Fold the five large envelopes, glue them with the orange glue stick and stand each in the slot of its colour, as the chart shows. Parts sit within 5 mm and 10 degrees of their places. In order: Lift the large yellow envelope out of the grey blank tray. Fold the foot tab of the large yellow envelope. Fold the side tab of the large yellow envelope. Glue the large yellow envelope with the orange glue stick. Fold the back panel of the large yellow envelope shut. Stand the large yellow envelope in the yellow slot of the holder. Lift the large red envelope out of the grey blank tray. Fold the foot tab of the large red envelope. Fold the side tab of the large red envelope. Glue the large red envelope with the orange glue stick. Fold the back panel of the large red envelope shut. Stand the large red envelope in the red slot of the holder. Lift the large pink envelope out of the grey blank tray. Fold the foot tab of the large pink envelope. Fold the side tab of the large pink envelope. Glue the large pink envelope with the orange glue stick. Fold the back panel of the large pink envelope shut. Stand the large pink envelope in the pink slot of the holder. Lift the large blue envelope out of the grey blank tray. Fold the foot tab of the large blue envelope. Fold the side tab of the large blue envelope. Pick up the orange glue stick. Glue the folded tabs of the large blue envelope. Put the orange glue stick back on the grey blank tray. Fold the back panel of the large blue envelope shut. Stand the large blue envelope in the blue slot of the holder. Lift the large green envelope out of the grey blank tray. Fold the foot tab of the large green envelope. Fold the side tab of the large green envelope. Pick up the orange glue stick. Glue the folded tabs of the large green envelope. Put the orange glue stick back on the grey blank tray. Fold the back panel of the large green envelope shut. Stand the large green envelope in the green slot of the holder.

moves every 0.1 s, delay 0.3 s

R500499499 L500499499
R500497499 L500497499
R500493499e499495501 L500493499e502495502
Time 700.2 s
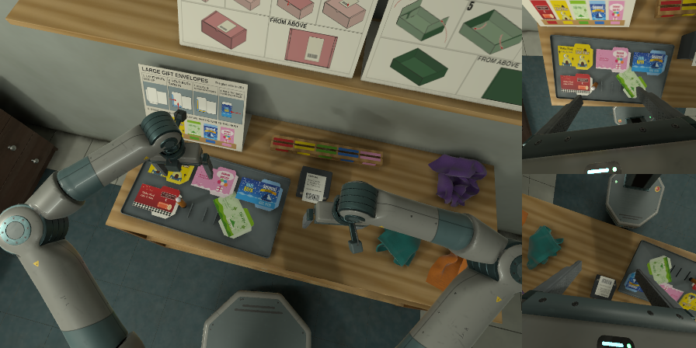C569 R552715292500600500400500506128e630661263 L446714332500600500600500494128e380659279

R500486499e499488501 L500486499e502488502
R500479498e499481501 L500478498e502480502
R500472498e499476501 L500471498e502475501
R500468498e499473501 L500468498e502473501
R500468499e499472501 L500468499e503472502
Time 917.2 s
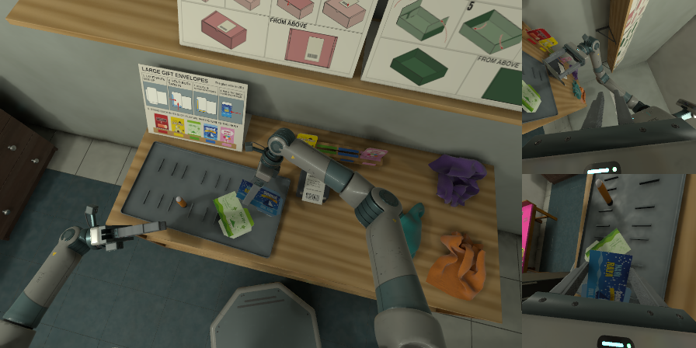C569 R492757329457581461520550584094e586701300 L433709291597482514485403480024e353694201

R511436474466501536500 L560504492507497487500
R512436475465501536500 L560504492507497487500
R514436477465500535500 L560504492507497487500
R516436478465500535500 L560504492507497488500e545550504
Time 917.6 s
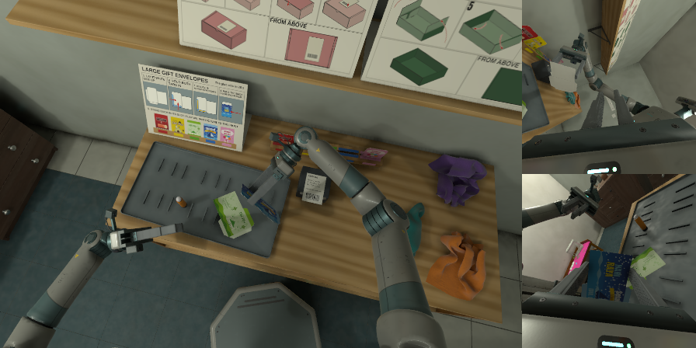C569 R493737320431540439495581559094e592709293 L447710289595471514476406474024e359704202

R518436479466499535500 L560504492506497488500e549549503
R519437480466499536500 L559503492506497488500e552548503
R520438482466498536500 L559503492506496488500
R520443484467498534500 L556504492506496488500
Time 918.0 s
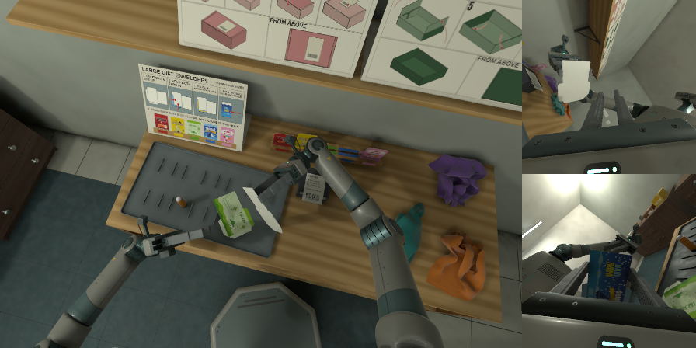C569 R497716312425487435462589526094e592720284 L466712287589456514463414466024e371720203

R516459489475498525500 L541503494
R510477494485499515500
hold
hold
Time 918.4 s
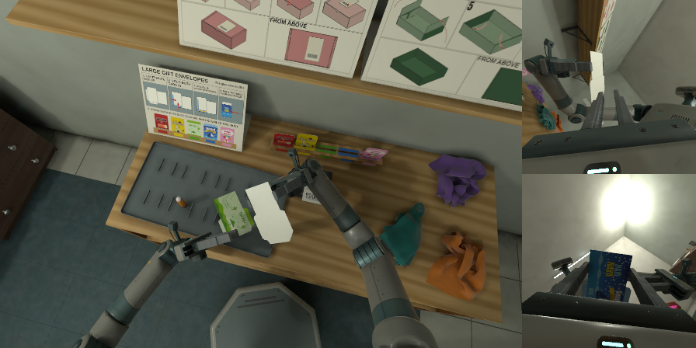C569 R503696306441438448430571495094e588734269 L486713285581443514453422458024e388735203

hold
hold
hold
hold
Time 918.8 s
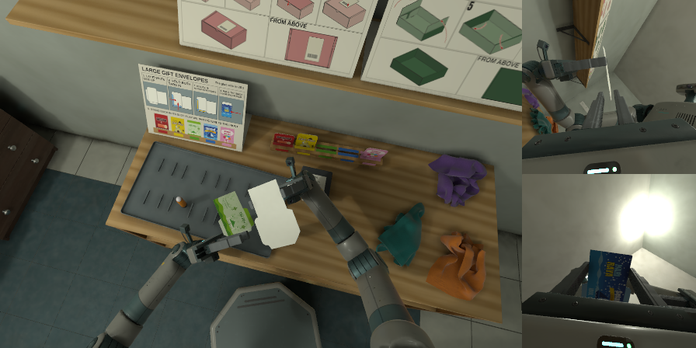C569 R505690305450425456422561486094e586738263 L491714284579440514451425457024e394739203

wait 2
L510491501501500499500
L520484503
L526479504
L527479504
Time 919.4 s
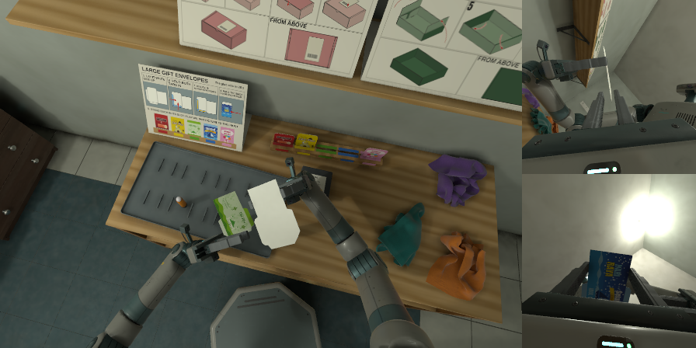C569 R505690305450425457422560486094e586738263 L491714284579440514451425457024e394738203

L523481503
L519484502
L512490501
L507495500
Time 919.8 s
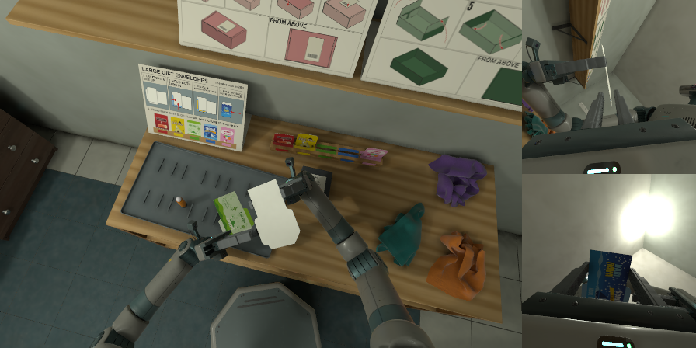C569 R505690305450425457422560486094e585738263 L499708286578439514450425456024e397740207

hold
L501499499500500500476
hold
hold
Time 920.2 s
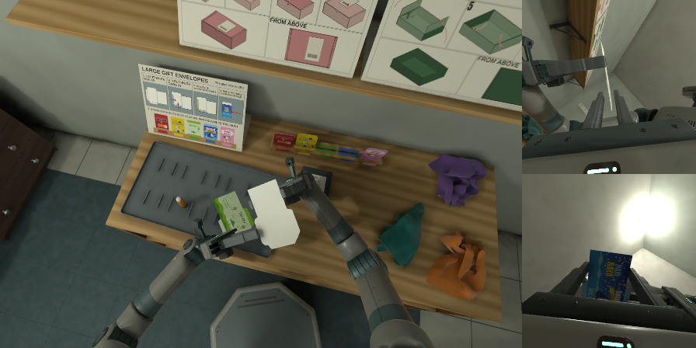C569 R505690305450425457422560486094e585738263 L503704286578439514450425456024e399741209

hold
hold
hold
R501499499500500500516
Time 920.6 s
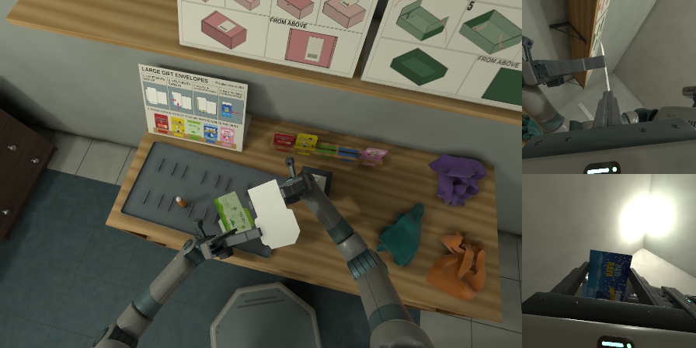C569 R505690305450425457422560486094e586738263 L503704286578439514450425456000e399741209

hold
hold
hold
R501501499
R505506502
